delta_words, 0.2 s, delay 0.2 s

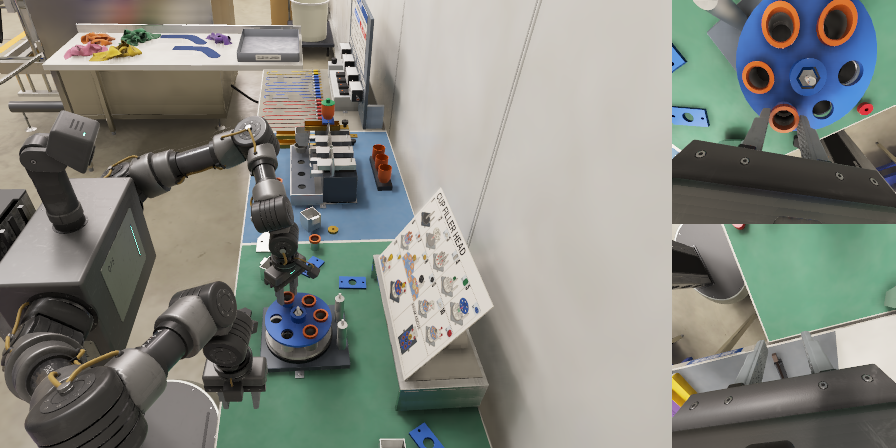R -163 851 468, 0 100 0, 100 0 3, 48. L -106 943 828, 0 100 0, -65 0 -76, 38. Base. Camera 1869, 2 64 77, 100 -3 0

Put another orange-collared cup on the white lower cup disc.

R right 0 L down 11 close 10 B500500500
